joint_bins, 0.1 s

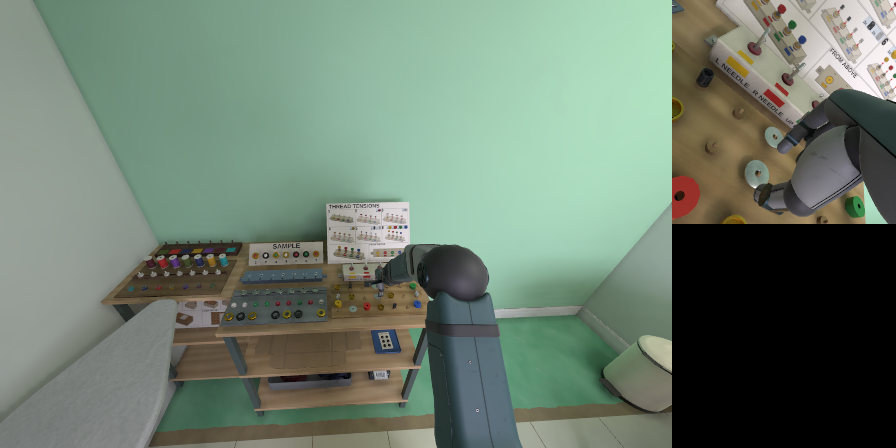R joints -4 41 99 4 0, 680 57 55, 0 0 -100, 100 7 0, 24, tips 15 20 124, 15 74 126, 6 44 74. Torso joints 610. Camera 30 180 764, 85 7 -52, 8 -100 0

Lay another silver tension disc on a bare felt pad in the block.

128 132 128 124 128 64 128 128 128 128 128 128 128 128 128 128
